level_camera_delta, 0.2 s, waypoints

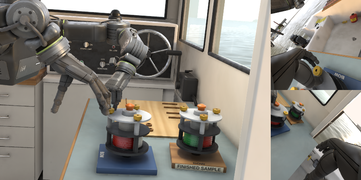R -100 197 645, 0 100 1, 97 0 23, 81, tips 13 -10 103, 18 89 104, 3 90 105, -11 90 102, -24 88 86. L -58 293 980, 0 100 -1, 53 1 85, 33, tips 10 -19 104, 20 -65 106, 6 -64 105, -8 -34 51, -18 -33 46. Base. Camera 467, 2 23 97, 100 -7 0

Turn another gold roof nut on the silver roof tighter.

R502501499500500500500 L502499499500500500499t502502501i500503500m499502501r500501503l500501504 B500500500
